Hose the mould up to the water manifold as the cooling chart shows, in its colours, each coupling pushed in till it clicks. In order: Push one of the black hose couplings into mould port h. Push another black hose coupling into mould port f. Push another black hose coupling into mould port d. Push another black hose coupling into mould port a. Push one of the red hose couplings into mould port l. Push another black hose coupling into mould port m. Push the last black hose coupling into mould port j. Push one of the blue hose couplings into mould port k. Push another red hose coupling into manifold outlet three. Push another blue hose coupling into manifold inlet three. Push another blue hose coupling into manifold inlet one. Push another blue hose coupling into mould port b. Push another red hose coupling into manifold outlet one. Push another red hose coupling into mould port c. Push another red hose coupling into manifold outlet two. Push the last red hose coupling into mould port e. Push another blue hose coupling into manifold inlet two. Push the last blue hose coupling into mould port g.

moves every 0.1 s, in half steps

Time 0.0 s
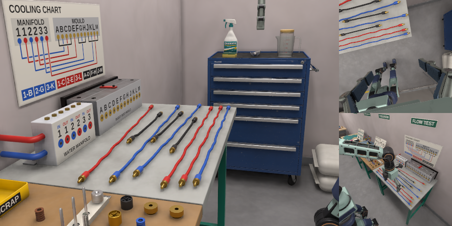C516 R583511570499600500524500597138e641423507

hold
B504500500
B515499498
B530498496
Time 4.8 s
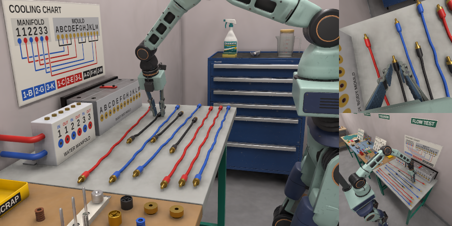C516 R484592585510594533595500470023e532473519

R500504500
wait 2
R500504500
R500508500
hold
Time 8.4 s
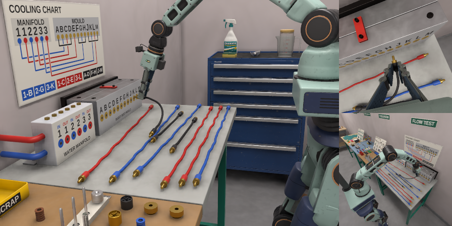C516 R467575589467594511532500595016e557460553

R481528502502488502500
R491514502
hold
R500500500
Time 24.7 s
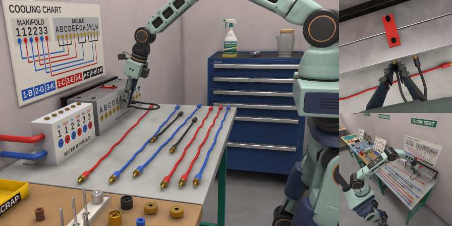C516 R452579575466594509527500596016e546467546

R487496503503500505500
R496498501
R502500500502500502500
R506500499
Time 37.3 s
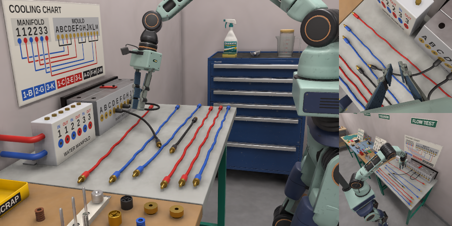C516 R471568526480596479426500567023e558455549

R538500442500446498500
R536502442500446498500
R536504444502444498500
R538510442502444498500
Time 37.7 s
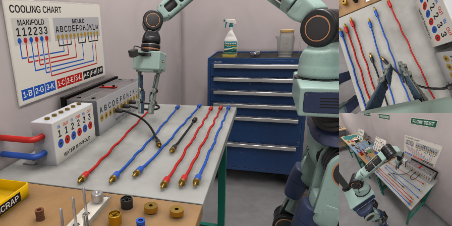C516 R480569513491596475405499530023e558456550

R538520442502446498500e485522505
R533526448500450498500e481526502
R530530453500456498500e478522498
R526528460502464500500
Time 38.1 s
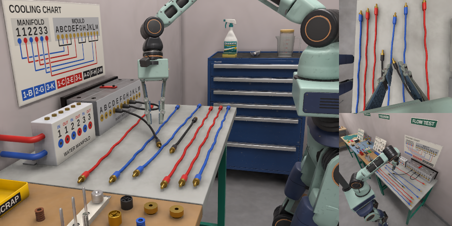C516 R487575502501597475400500494023e554460550

R518520471502474500500
R512512482500482500500
R506506491500490500500
hold
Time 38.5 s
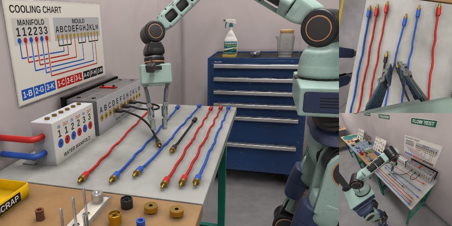C516 R489577499504597476402500482023e552462549

R500500500
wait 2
R499508506496500499500
R497516514494500499500
R496526522490502498500
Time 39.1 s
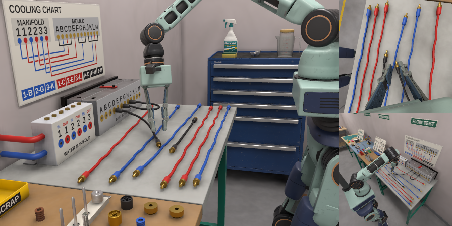C516 R489579500505596474402500483023e552464551

R495532524488502498500
R496534522490500498500
R497534516494500499500
R498530508
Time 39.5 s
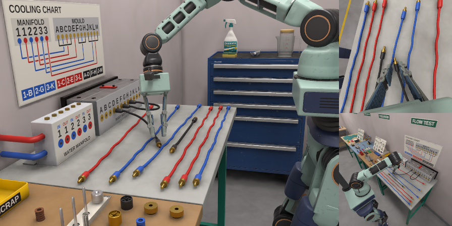C516 R488586505506594467401500483023e551473557

R497524504498500502500
R490512500
R484504499
R489506496
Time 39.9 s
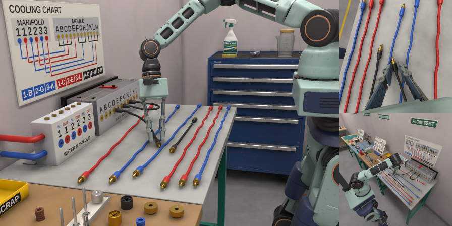C516 R486589505506594466401500483023e549476557

R496512499
R500514500
R500514500
R500510500
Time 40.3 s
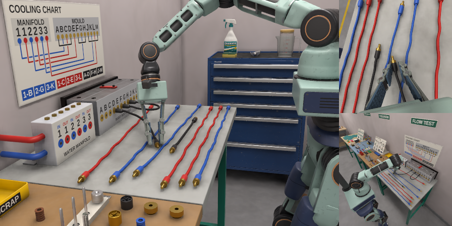C516 R485592505506594466401500483023e548478557

hold
hold
R500504500
R500502500500500500490
R500502500500500500490
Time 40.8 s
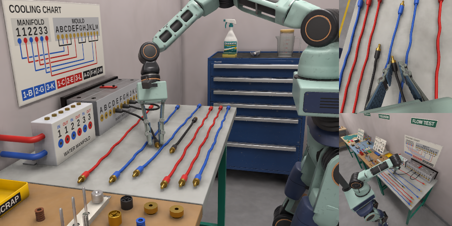C516 R485592505506594466401500483023e548478557

R500502500500500500490
R500500500500500500483
hold
hold
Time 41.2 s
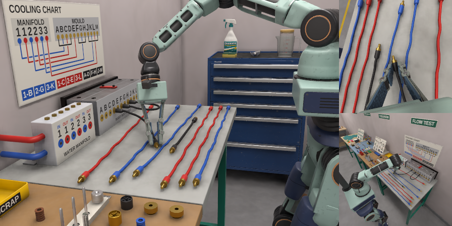C516 R485592505506594466401500483016e548478557

R500498500
R500484500500504500500
R498466500500510500500
R496444499500518500500
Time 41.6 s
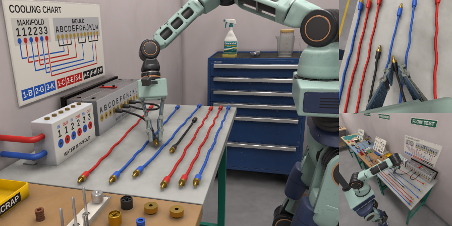C516 R485588505504594466401500487016e550475557

R492426500500528500500
R477426501498538500500
R463436503498548500500
R452456505498554500500
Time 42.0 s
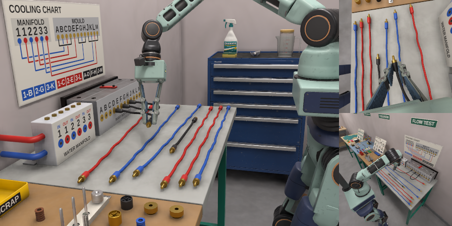C516 R480573505494594465401500516016e555463554

R452474506498554500500
R452486513500554500500
R452494517500556502500
R453498521500556502500
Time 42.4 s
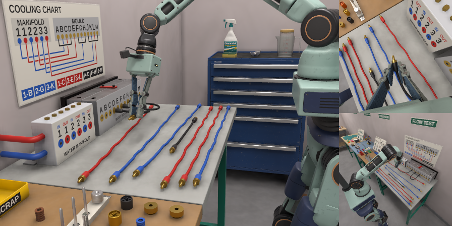C516 R470569507480593470416500555016e555457548

R450500526500556502500
R441500539500556502500
R434500552502556502500
R430500561502556502500e473510470
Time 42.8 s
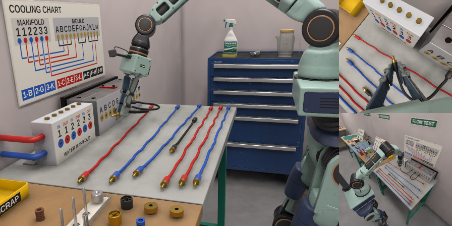C516 R457569516469593480447501585016e551456540

R432500564502556502500e471514470
R456502554502554502500e478502459
R483502542502554502500
R512504529502554502500
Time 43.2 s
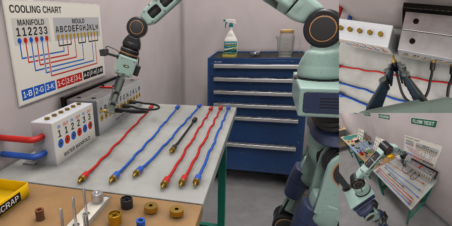C516 R447570527462592494487501599016e546457533

R528512522502552502500
R519526518502546500500
R501536515502538500500
R488540510502526500500
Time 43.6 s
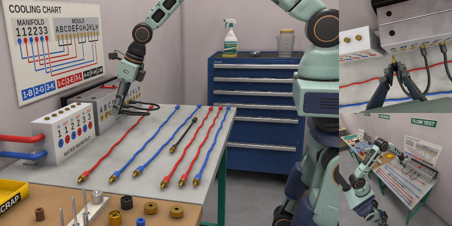C516 R450575532461592508522501598016e544454520

R484532507502514500500
R491518504
R496506501500502500500
hold
